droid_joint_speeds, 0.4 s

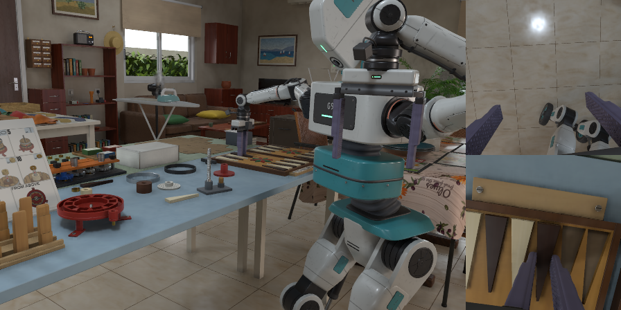R joints 70 116 -93 61 108 -76 3, 79 -787 32, 0 -1 -100, -87 -49 0, 21. L joints 145 74 -115 101 -69 115 -117, 360 420 271, 0 0 -100, 56 -83 0, 128. Torso joints 290. Base. Camera 923 1039 427, -39 -90 -20, -92 39 3

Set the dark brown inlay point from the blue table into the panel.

[0.01, -0.02, -0.01, -0.04, 0.02, -0.02, -0.03, 0.72, 0.00, 0.00, 0.00, 0.00, 0.00, 0.00, 0.00, 0.00, 0.000, 0.000, 0.000, 0.000]
